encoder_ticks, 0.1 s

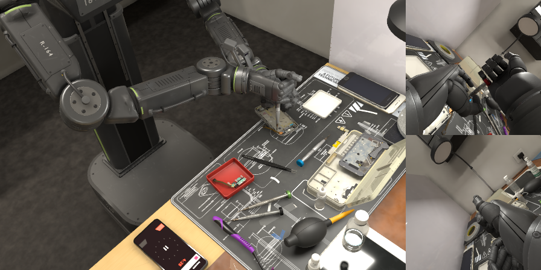R joints 50 10 -89 85 134 49 10, 549 163 163, 40 92 -1, 92 -40 1, 0, tips 46 84 65, 19 39 47, 4 38 45, -10 36 42, -24 38 55. L joints -3 19 -23 98 91 10 15, 534 108 90, 62 -79 0, -79 -62 -1, 12, tips 14 -22 90, 14 -57 92, 5 -36 62, -8 -34 55, -18 -33 50. Torso joints 704. Base. Camera 937 -415 763, -53 39 -75, 69 72 -11
2616,2158,1040,3014,3570,2604,2163,0,46,84,65,19,39,47,4,38,45,-10,36,42,-24,38,55,2011,2262,1787,3168,3079,2160,2221,12,14,-22,90,14,-57,92,5,-36,62,-8,-34,55,-18,-33,50,704,0,0,2048

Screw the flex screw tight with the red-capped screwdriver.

2616,2158,1040,3013,3570,2603,2164,0,46,84,66,20,41,47,4,40,44,-10,37,41,-24,39,54,1985,2183,1798,3176,3148,2263,2073,12,14,-22,90,14,-57,92,5,-37,62,-8,-34,55,-17,-33,50,704,0,0,2048
